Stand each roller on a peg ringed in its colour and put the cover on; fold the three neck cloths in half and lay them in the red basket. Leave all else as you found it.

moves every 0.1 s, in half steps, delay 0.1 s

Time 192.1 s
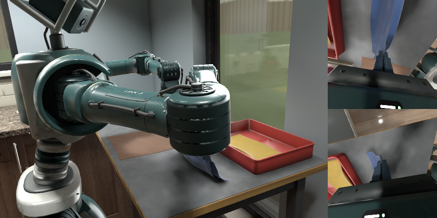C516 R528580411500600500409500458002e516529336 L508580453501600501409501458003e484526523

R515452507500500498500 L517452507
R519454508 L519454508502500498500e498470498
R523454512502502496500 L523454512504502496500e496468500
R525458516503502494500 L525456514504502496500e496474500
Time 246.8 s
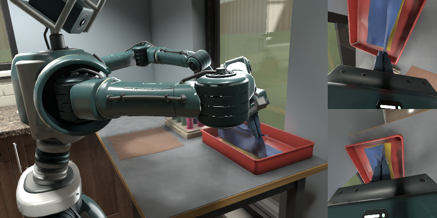C516 R570577434532594515415535462002e528527355 L551574477532593515414536463002e483517524

R498502498
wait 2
L500500500
R502500500 L502500502
R506502501498500502500 L506500503
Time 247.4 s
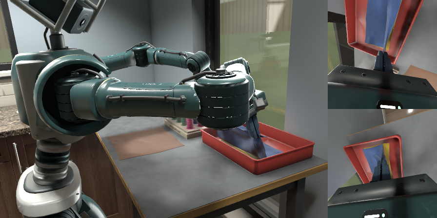C516 R569578434532594515414535462002e528527355 L550575477532594515414535463002e483517524

R512502505496500504500 L513502507500500502500
R519502508497500506500e510492523 L521502510e501502494
R527504512497500508500 L529504513498498502500
R531506513497500508500 L536506517
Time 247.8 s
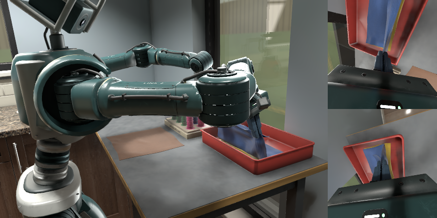C516 R572578435529595513414532461002e529527358 L553575478531594514414534462002e483518523

R533508515495500508500 L538508517500500502500
R533512515495500510500 L538512517
R531514513495500510500 L536516517500500502500
R529518513495500508500 L534520517498500502500
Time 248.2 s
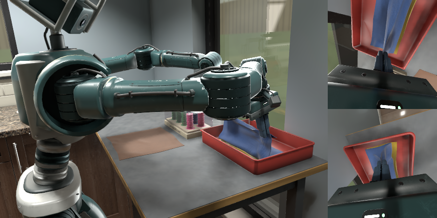C516 R579580438521597510411524460002e532527366 L561577481530594514414533462002e485521519

R527520512495500508500 L531524515
R525522512495500510500 L531526513500500502500
R525524510495500510500 L529528513500500502500
R521528508495500510500 L525532512
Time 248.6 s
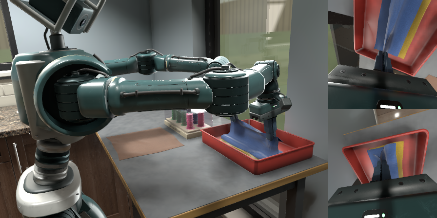C516 R585584441514599507410515459002e534529376 L568582485528595513413531461002e487525514

R517530509495500510500 L521534510
R515530507495500508500 L517532509500500500500
R510526505497500506500 L513530507
R506518501498502504500 L508524503
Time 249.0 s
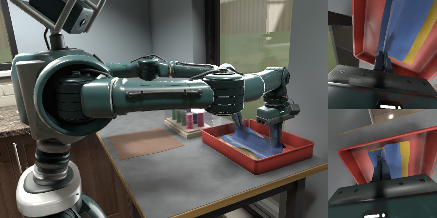C516 R589591443506600503409507459002e535532386 L572589487527595513413530461002e489530508

R504510500498500502500 L504518504
R502506500498500502500 L502512502
R502504500 L502506502
hold
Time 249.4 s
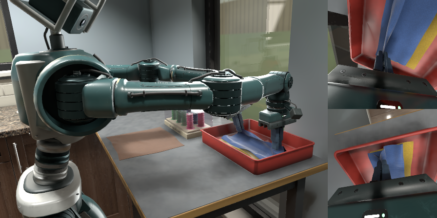C516 R590594444504600502409504459002e535533390 L574594487528595513413530461002e489533506

hold
hold
R498498498 L496496500
R494494497500500498500 L494492499
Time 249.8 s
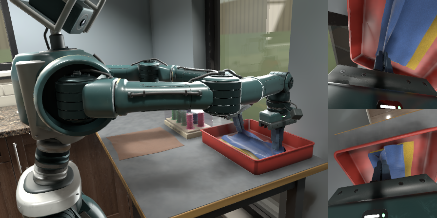C516 R590594444503600502409504459002e535533390 L574594487528595513413530461002e489533506

R490488495 L488484495
R485482491502500496500 L481476492
R477476490502500496500 L477470490500500502500e496474524
R473472486502500496500 L475468488
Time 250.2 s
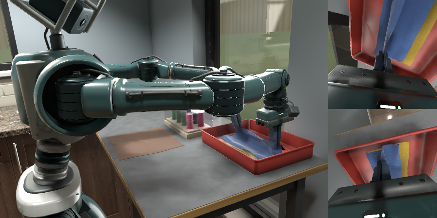C516 R588591442506600503409507459002e535532385 L571590486528595513413530461002e488531510

R471474485502500496500 L471470489
R469476485502500496500 L469474487
R467476485502500496500 L469474487
R467478485502500496500 L467476485
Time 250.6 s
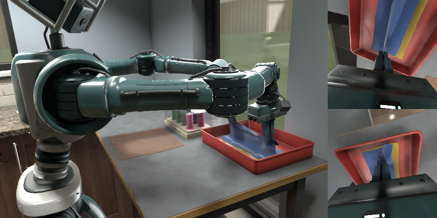C516 R581585439510599504409511459002e534529375 L564583483527595513413530461002e487526515

R471482485 L469478485e490476519
R473482486502500498500 L471480489
R477486490 L477484490
R481490492500500498500 L481488492
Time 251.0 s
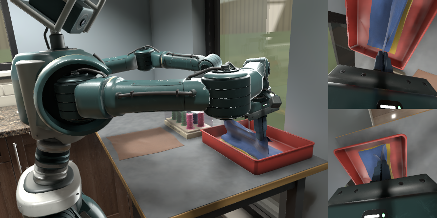C516 R574581436512599506410514459002e532527367 L558578480527595513413530461002e485521520

R487494493 L488492495
R494496497 L494496497
L496498498
hold
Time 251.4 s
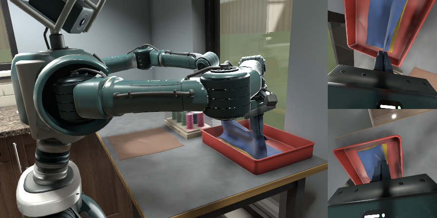C516 R572580435513599506410514459002e531526364 L555577479527595513413530461002e484520521

hold
hold
hold
hold
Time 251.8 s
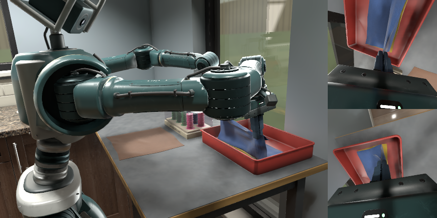C516 R572580435513599506410514459002e531526364 L555577479527595513413530461002e484520521

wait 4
R502502500 L504502502
R506506501 L506506503
R510512505498500502500 L511512507
R515516507498500504500 L517516509
